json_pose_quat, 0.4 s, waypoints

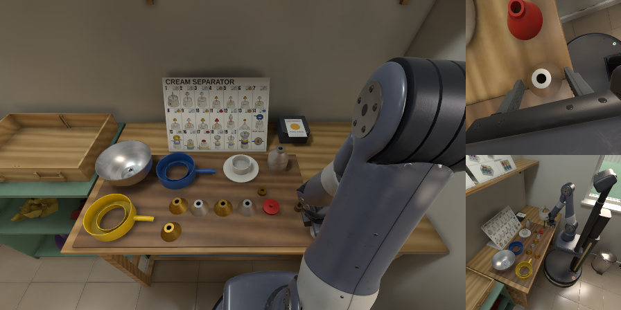R 293 -122 27, -1 -35 -94, -100 1 1, 74. Base. Head 0 48. Camera 19 153 680, 67 0 -74, 0 -100 0
{"arm": {"position": [0.293, -0.122, 0.027], "rotation": [0.128, 0.694, -0.698, 0.123], "gripper": 0.074}, "base": [0.000, 0.000, 0.000], "head": [0.003, 0.837]}

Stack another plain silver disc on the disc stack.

{"arm": {"position": [0.293, -0.127, 0.018], "rotation": [0.107, 0.700, -0.698, 0.106]}, "head": [0.004, 0.837]}
